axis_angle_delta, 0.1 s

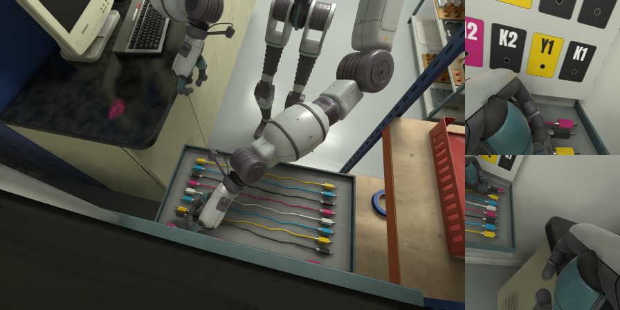R 550 -158 954, -1 -3 -100, 96 -27 0, 6, tips 24 39 133, 27 77 135, 8 54 93. L 917 31 827, 35 -63 -69, -91 -40 -9, 0, tips 27 -48 133, 28 -65 136, 9 -56 78. Base. Camera 970 270 1539, -38 -28 -88, -48 88 -7

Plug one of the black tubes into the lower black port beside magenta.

right position: 0.0 0.0 0.0; gripper: 0.6; thumb: 0.0 0.0 0.0; index: 0.0 0.0 0.0; middle: 0.0 0.0 0.0
left position: -1.4 0.0 0.6; rotation: -0.51 0.18 0.84 8.0; thumb: 0.2 -2.6 -1.7; index: 0.6 2.5 -2.0; middle: 0.0 0.0 0.0
base: 0.0 0.0 0.0
